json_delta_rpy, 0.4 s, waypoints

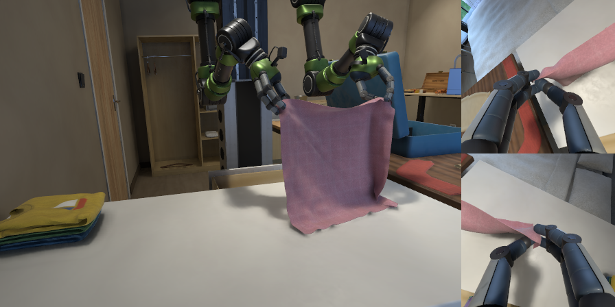R 573 -173 1085, 69 -1 -72, 28 -92 28, 0, tips 0 -6 145, 12 2 146, -12 2 146. L 599 126 1085, 68 -6 -73, -56 -69 -47, 0, tips 0 3 145, 12 -6 148, -12 0 146. Base. Camera 1226 -517 1149, -92 30 -24, 32 95 -4

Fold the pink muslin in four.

{"right": {"position": {"x": 63.7, "y": -6.2, "z": 47.7}, "rotation": {"roll": -0.1, "pitch": -2.4, "yaw": -0.4}, "thumb": {"thumb_x": 0.0, "thumb_y": 23.2, "thumb_z": -13.7}, "index": {"index_x": 0.0, "index_y": -16.9, "index_z": -9.9}, "middle": {"middle_x": 0.0, "middle_y": -19.8, "middle_z": -11.0}}, "left": {"position": {"x": 63.8, "y": -5.5, "z": 47.6}, "rotation": {"roll": -1.4, "pitch": -2.7, "yaw": 1.1}, "thumb": {"thumb_x": 0.0, "thumb_y": -24.4, "thumb_z": -14.7}, "index": {"index_x": 0.0, "index_y": 23.3, "index_z": -12.4}, "middle": {"middle_x": 0.0, "middle_y": 16.9, "middle_z": -10.0}}, "base": {"forward": -0.1, "left": -0.1, "turn_left": 0.0}}
